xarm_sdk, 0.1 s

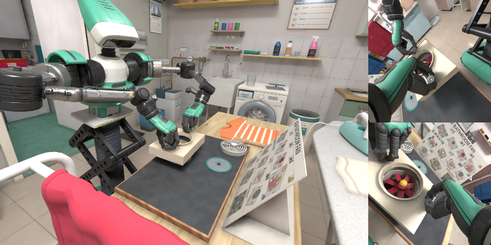R 457 -95 131, 1 0 -100, 96 28 1, 16, tips 10 31 123, 24 60 124, 7 65 125, -10 43 56, -22 42 51. L 454 101 130, -1 -1 -100, 17 99 -1, 16, tips 20 -31 124, 24 -63 126, 5 -62 125, -10 -43 56, -22 -42 51. Base. Camera 813 -636 498, -43 82 -38, 87 48 5
right.set_servo_cartesian([457.0, -95.1, 130.8, 179.6, 0.1, 106.4])
right.set_gripper_position(146)
right.move_thumb(10.0, 31.3, 123.2)
right.move_index(23.6, 60.2, 124.1)
right.move_middle(7.3, 65.4, 125.2)
right.move_ring(-10.0, 42.9, 55.9)
right.move_little(-21.8, 41.8, 50.5)
left.set_servo_cartesian([453.7, 100.6, 130.3, -179.2, -0.4, 170.3])
left.set_gripper_position(142)
left.move_thumb(20.1, -31.4, 123.9)
left.move_index(23.9, -62.8, 125.9)
left.move_middle(5.5, -62.0, 125.3)
left.move_ring(-10.4, -42.9, 55.9)
left.move_little(-21.9, -42.0, 50.9)
base.move(0.0, 0.0, 0.0)

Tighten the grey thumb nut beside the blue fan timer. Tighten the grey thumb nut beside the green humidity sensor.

right.set_servo_cartesian([456.1, -95.1, 131.2, 179.6, 0.0, 108.0])
right.set_gripper_position(17)
right.move_thumb(24.0, 58.4, 112.2)
right.move_index(21.4, 50.6, 120.5)
right.move_middle(5.4, 49.3, 118.4)
right.move_ring(-9.9, 42.5, 56.0)
right.move_little(-21.3, 41.5, 51.1)
left.set_servo_cartesian([453.4, 100.5, 131.1, -179.2, -0.5, 172.5])
left.set_gripper_position(12)
left.move_thumb(9.5, -50.9, 116.4)
left.move_index(21.5, -49.8, 121.3)
left.move_middle(5.7, -50.8, 120.7)
left.move_ring(-10.6, -43.2, 55.6)
left.move_little(-21.4, -41.9, 50.7)
